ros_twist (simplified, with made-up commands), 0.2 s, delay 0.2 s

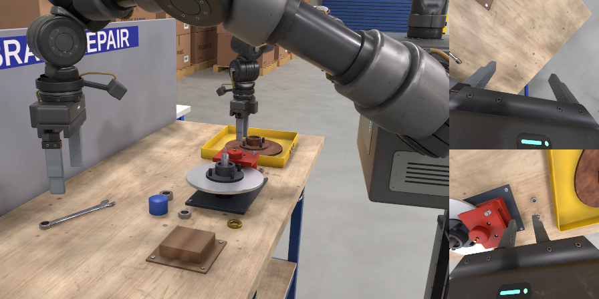R 462 -461 131, -1 1 -100, -17 -98 -1, 33. L 620 311 272, 0 0 -100, -27 96 0, 110. Base. Camera 234 946 544, 19 -93 -31, -98 -21 3

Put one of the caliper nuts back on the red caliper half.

right_twist: {linear: {x: 0.000, y: -0.033, z: -0.159}, angular: {x: -0.01, y: 0.00, z: -0.06}}
right_gripper: {position: 0.033}
left_twist: {linear: {x: 0.000, y: 0.000, z: 0.000}, angular: {x: 0.00, y: 0.00, z: 0.00}}
left_gripper: {position: 0.110}
cmd_vel: {linear: {x: 0.000, y: 0.000}, angular: {z: 0.00}}
